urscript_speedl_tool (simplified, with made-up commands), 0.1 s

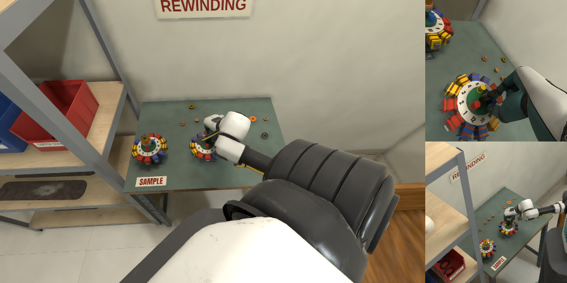R -6 611 441, -3 100 6, -47 -7 88, 2, tips 15 35 125, 16 58 125, 7 45 62, -10 43 56, -22 42 51. Base. Head -45 55. Camera 1528, 0 82 57, 100 0 0

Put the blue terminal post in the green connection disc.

speedl(in_tool([0.000, 0.000, 0.000, 0.00, 0.00, 0.00]), a=5)
rq_move(236)
set_thumb([-0.001, -0.019, 0.001])
set_index([0.000, 0.014, 0.000])
set_middle([0.000, 0.000, 0.000])
set_ring([0.000, 0.000, 0.000])
set_little([0.000, 0.000, 0.000])
set_base([0.000, 0.000, 0.00])
set_head([0.00, 0.00])
